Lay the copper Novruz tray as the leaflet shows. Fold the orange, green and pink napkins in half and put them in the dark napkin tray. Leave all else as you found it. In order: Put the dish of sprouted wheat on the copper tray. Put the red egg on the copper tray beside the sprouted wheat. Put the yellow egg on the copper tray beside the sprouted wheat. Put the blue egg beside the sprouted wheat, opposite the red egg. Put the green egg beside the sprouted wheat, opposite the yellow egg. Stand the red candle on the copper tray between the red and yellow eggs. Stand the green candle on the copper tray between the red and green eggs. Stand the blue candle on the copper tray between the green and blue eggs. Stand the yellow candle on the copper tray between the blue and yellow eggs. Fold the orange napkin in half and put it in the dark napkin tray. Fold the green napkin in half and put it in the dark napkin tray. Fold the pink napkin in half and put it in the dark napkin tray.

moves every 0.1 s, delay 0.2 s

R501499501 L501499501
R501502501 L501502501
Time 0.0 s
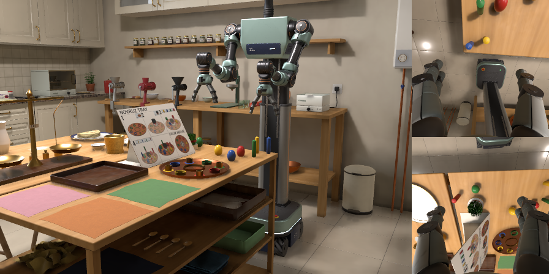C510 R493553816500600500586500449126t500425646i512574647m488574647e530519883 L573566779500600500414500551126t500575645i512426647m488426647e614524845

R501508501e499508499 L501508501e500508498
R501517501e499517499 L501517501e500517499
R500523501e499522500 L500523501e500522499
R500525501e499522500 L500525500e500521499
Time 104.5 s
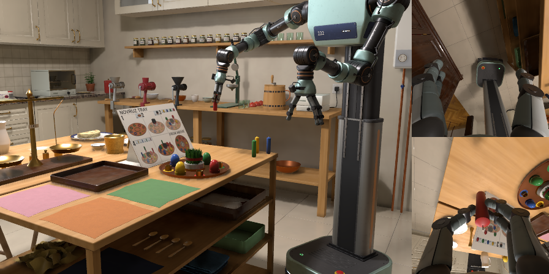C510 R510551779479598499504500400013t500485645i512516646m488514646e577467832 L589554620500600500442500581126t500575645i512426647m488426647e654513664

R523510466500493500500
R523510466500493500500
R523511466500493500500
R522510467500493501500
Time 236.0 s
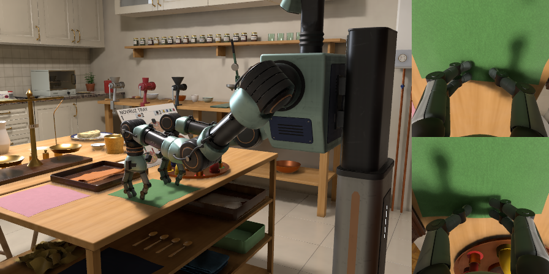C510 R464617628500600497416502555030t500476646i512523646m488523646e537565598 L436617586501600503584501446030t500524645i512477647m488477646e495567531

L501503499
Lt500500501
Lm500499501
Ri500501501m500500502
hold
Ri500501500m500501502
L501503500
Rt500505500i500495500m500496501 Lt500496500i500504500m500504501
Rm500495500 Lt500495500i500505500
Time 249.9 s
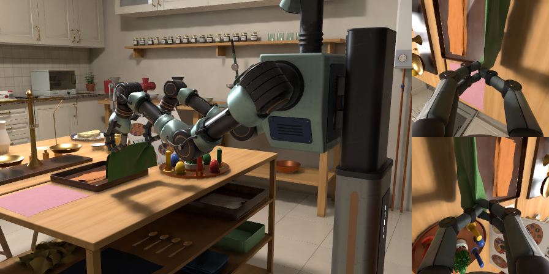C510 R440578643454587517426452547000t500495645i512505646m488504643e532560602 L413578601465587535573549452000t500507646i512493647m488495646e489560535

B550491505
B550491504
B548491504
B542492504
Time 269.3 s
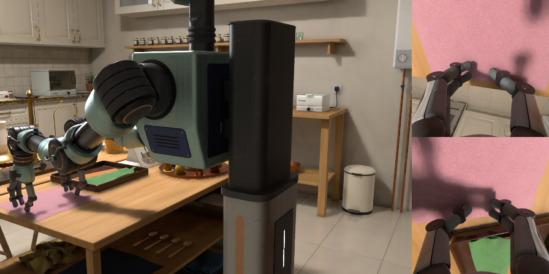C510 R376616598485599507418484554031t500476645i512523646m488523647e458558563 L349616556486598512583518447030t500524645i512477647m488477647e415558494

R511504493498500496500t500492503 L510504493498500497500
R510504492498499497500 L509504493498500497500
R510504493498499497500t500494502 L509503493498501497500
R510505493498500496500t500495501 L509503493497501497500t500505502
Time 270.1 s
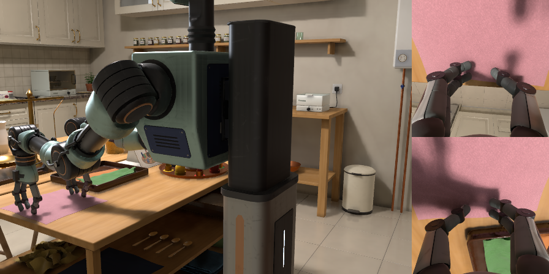C510 R383617593495600500416496554034t500473646i512523646m488523647e459560562 L356617551496600506584507445034t500528646i512477647m488477647e417562493

R507502495499500498500t500499500 L507501495499500498500t500501500
R507502496499500498500 L506501496499500498500t500501500
R506502496499500498500t500499500 L505501496t500500499
R504502497t500501500 Lt500499500
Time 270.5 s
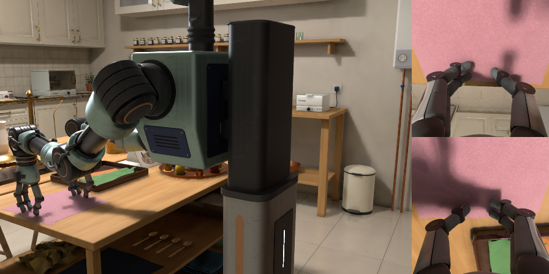C510 R385617591498600498416500555033t500473647i512523646m488523647e460561561 L358617549499600504584503445033t500527646i512477647m488477647e418563493

Rt500503499 L503500499
Lt500499500m500500499
hold
Rt500501500 Lt500499500
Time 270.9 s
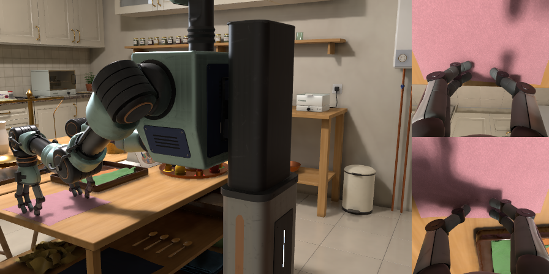C510 R386617590500600497416501555033t500474646i512523646m488523647e460562561 L360617548500600503584502445032t500526646i512477647m488477647e418564492

L501500500500500499500
R502503499 L501501500
Rm500499500 L500501499
R503503498499500499500 L500502499499500500500m500500501
hold
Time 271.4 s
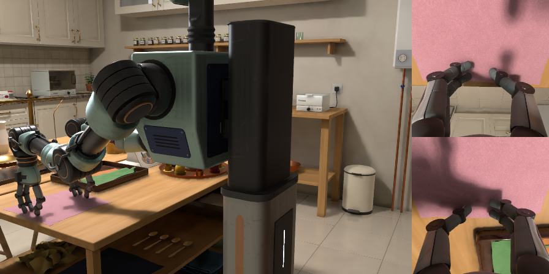C510 R386617590500600498416501555031t500476646i512523646m488523646e460562561 L360617548501600503584501445030t500524646i512477647m488477646e418563493

R502504499
Rm500500501 L501502499
L501503499t500499500
hold
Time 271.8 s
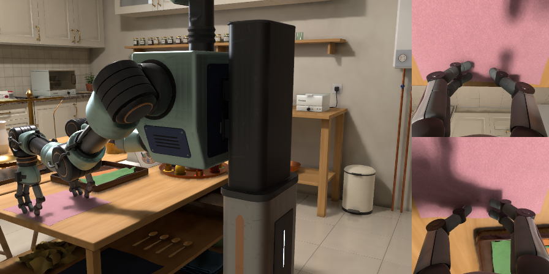C510 R386617590500600497416501555030t500476646i512523646m488522646e460561561 L360617548501600502584500445030t500525646i512477647m488478646e417563493

hold
Lm500499501
Rm500501502
R502505499t500505500i500496500m500496501 Lt500494500i500506500m500504501
Lm500505500
R503505498t500505500i500496500m500496500 Lt500494500i500506500m500505500
R503504498t500505500i500496501m500496501 Lt500494500i500506500m500505500
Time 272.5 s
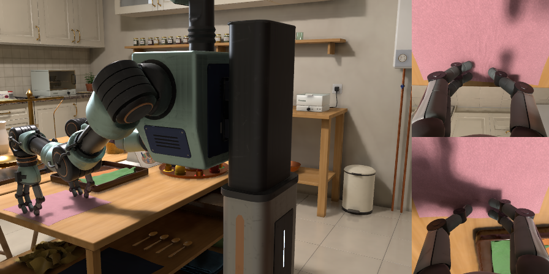C510 R386617590499600498416501555026t500478646i512521646m488520646e460561561 L359617548501600502584501445025t500521646i512480647m488479647e417563493

Rt500505500i500496500m500496501 Lt500495500i500506500m500505500
Rt500505500i500495500m500496501 Lt500495500i500506500m500505500
R503505499t500505500i500495500m500496501 L501502499t500495500i500506500m500504500
Rt500506500i500495500m500496500 Lt500495500i500506499m500504500
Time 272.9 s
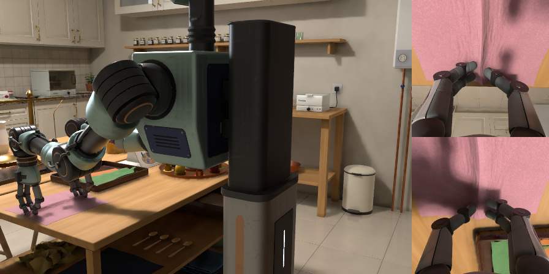C510 R386617590500600498416501555015t500484646i512517647m488516646e460561561 L360617548501600502584500445012t500515645i512487647m488485646e417563493

Rt500506500i500495500m500501500 L501503499t500495500i500506499m500504500
Rt500506499i500495500 Lt500495500i500506500m500504500
R502504499t500507499i500495500 Lt500495500m500504500
Ri500495500 Lt500499500i500506500m500504501
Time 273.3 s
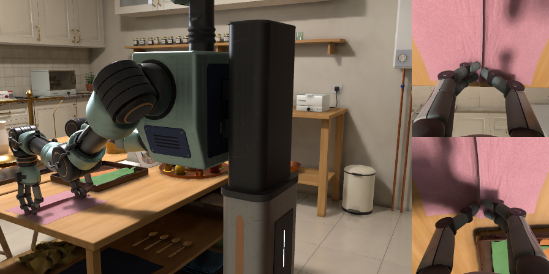C510 R386617590500600497416501554007t500489646i512511647m488515646e460561561 L360617548501600502584500445000t500509645i512493647m488490646e417563493

Rt500501500i500494500m500501501 Lt500500499i500502499m500505500
R502504500i500494500 L501504499500500500500m500506500
Ri500494500 L502503498m500506499
R503505499t500502499i500499499m500501500 L502503498m500506500
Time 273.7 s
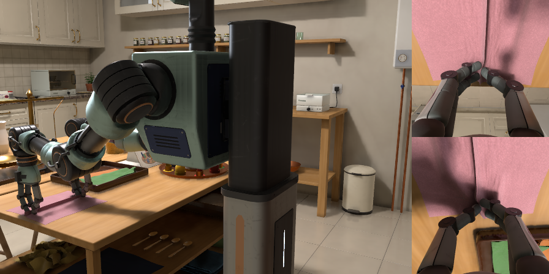C510 R386617590500600497416502555001t500492646i512506647m488515646e460561561 L359617549501600502584500445000t500510646i512494648m488494647e417562493

Rt500511495i500493496m500494498 Lt500491496i500508496m500506497
R503504499t500520490i500486493m500487495 Lt500482491i500515493m500512493
Rt500525486i500481490m500483493 Lt500475486i500520490m500517490
R502504500
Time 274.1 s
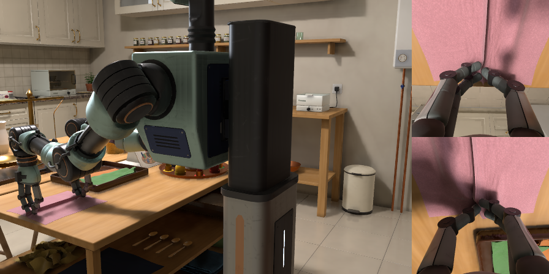C510 R386617590500600497416502555000t500493645i512505646m488512645e460561561 L360617548501600503584501445000t500510646i512495647m488497646e417563493

hold
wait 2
L500503498
hold
hold
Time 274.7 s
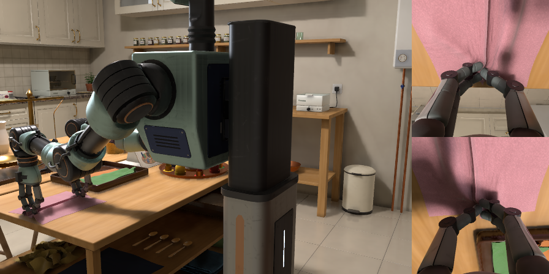C510 R386617590500600497416502554000t500495645i512505646m488507643e460561561 L360617549501600503584501445000t500508645i512497646m488497646e418563493

hold
R502501501500500500500 L499500498
R502497501 L499496498500500500500
R502489501501500501500 L498488498
R501480502501500502500 L498480498501500501500
R500474503501500504500 L497474499502500502500
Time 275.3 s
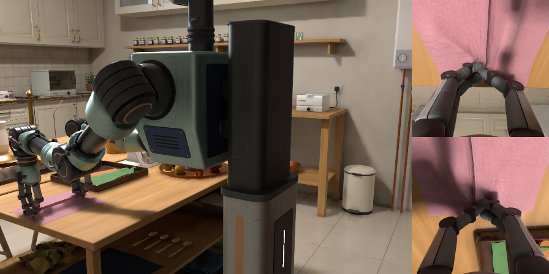C510 R386617590500600496416502554000t500495645i512505646m488507643e460561561 L360616549502600503584500445000t500508645i512497646m488497646e418563493

R498471504502500505500 L496472501503500503500
R496471505503500506500 L493471502504500505500
R494472506504500507500 L491472503505500506500
R493473507504500508500 L490472504506500507500
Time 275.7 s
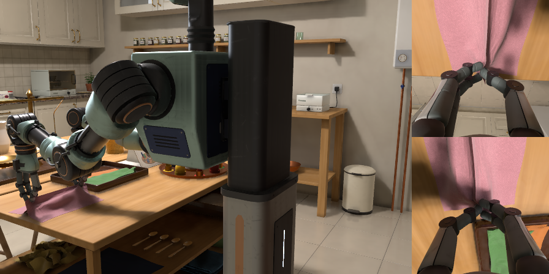C510 R385606591493600498416495554000t500495645i512506646m488507643e460563560 L358606550498600506584505445000t500508645i512497646m488497646e417562493

R492474508504500509500 L489473505507500507500
R489475510505500509500 L487475506506500508500
R487477511505500509500 L484476507506500509500
R485478512505500509500 L482478509506500509500
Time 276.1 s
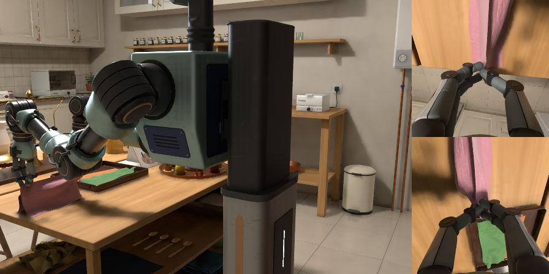C510 R380595594481598504418482554000t500495645i512506647m488507643e460563559 L354595553489598516583518447000t500508645i512497646m488497646e418562494

R484480513506500509500 L482480509506500508500
R483481513506499509500 L481482509506501508500
R483481513505499509500 L480481510507501509500
R483481514505500509500 L480481510507500509500
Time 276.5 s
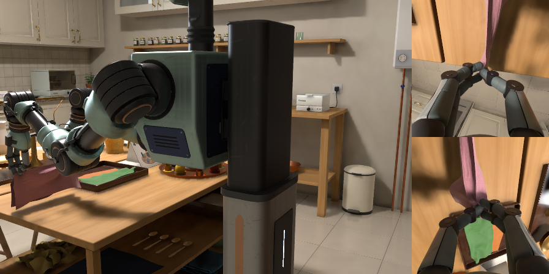C510 R373587598469594511421468552000t500495645i512506647m488507643e459560560 L346587558478595524580532448000t500508645i512497646m488497646e416560495

R484483513505500509500 L482482510506500508500
R486483512505500508500 L483483509505500508500
R488486511505500507500 L485485507505500507500
R492489508503500505500 L489489504504500505500
